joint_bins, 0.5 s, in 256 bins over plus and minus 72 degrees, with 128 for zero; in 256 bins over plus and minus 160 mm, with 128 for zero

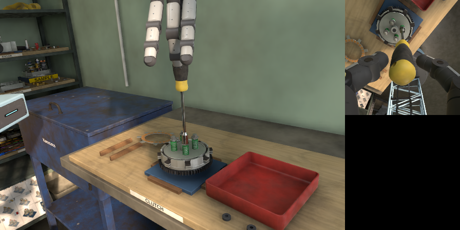R joints -5 20 -9 96 3 63 92, 704 -26 307, 0 0 -100, -13 -99 0, 41, tips 0 -33 176, 30 123 158, 0 31 178, -30 124 157. Torso joints 498. Camera 723 -590 371, -7 94 -32, 100 5 -7

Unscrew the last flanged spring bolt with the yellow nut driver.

116 129 113 128 134 128 206 68 128 128 128 128 128 128 128 128 128 128 128 128 128
